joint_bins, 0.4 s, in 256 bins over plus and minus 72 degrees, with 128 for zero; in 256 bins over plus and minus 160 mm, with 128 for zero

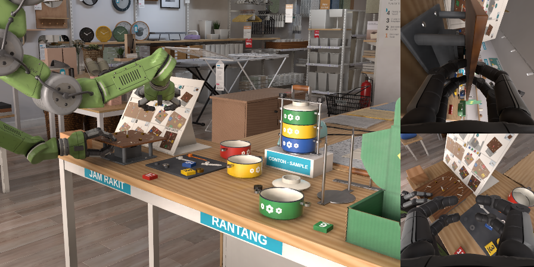R joints 17 -24 65 66 71 -88 60, 598 -178 213, 64 51 -58, 63 -78 0, 28, tips 18 -22 130, 18 22 131, -18 22 130, -18 -22 130. L joints -8 -17 39 35 151 -50 47, 569 12 71, 81 -58 3, -3 1 100, 0, tips 18 9 146, 18 -6 145, -18 -5 145, -18 9 146. Torso joints 776. Base. Camera -622 -1135 462, 82 53 -22, 55 -84 0

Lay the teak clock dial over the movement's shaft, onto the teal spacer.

128 128 128 128 128 128 128 56 128 128 128 128 128 128 128 128 128 128 128 128 128 129 127 128 128 127 128 0 128 131 132 128 125 134 128 125 133 128 131 132 128 128 128 128
